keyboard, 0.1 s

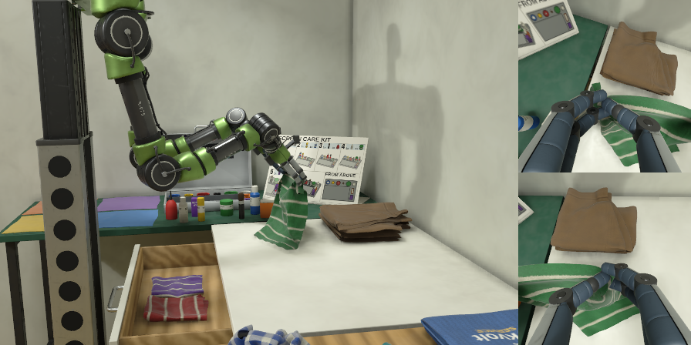R 125 334 1781, 60 79 14, 27 -2 -96, 0, tips 0 -1 142, 12 4 146, -12 10 144. L 81 322 1947, 61 77 15, 32 -7 -94, 0, tips 0 4 144, 12 -6 146, -12 3 144. Base. Camera 1326, 0 17 99, 100 2 0

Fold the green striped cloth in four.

R> a1 r4 l1 thumb 0 0 1 L> r2 i1 l1
